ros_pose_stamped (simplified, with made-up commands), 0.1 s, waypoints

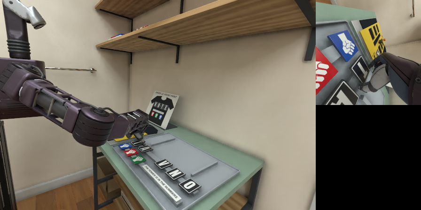R 518 -147 828, 45 2 -89, -7 100 -1, 30, tips 13 10 104, 13 67 105, 5 37 60, -8 34 53, -18 33 48. Camera 180 -808 1186, 53 82 -21, 84 -53 6
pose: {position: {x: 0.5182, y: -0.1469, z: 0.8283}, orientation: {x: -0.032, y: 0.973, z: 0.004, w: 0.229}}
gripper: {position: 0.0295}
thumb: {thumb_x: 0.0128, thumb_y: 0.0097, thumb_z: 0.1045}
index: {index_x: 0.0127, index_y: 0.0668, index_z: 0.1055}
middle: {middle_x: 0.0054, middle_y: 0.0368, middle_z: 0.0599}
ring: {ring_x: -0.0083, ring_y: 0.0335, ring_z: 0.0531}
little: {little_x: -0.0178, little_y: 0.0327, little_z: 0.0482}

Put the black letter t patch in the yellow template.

pose: {position: {x: 0.5224, y: -0.1298, z: 0.8612}, orientation: {x: -0.032, y: 0.974, z: 0.008, w: 0.226}}
gripper: {position: 0.0139}
thumb: {thumb_x: 0.0137, thumb_y: 0.0229, thumb_z: 0.1026}
index: {index_x: 0.0138, index_y: 0.0542, index_z: 0.1035}
middle: {middle_x: 0.0054, middle_y: 0.0368, middle_z: 0.0569}
ring: {ring_x: -0.0083, ring_y: 0.0335, ring_z: 0.0511}
little: {little_x: -0.0168, little_y: 0.0327, little_z: 0.0462}
